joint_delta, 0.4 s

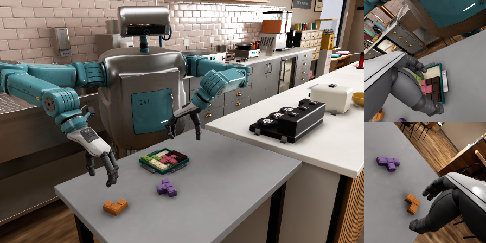R joints 125 66 -123 100 95 -44 6, 549 -338 92, 0 0 -100, 90 43 -1, 62, tips 15 9 125, 21 85 125, 4 86 125. L joints 96 13 -84 76 121 -85 -74, 441 -13 93, 1 0 -100, 73 68 1, 78, tips 15 0 124, 21 -93 125, 4 -93 125. Torso joints 280. Camera 1190 -451 470, -81 46 -35, 50 86 -2

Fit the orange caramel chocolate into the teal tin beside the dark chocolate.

R416428515407544563432501t500499500i500501500m500499500 L533652489676457658779501t500500500i500500500m500500500
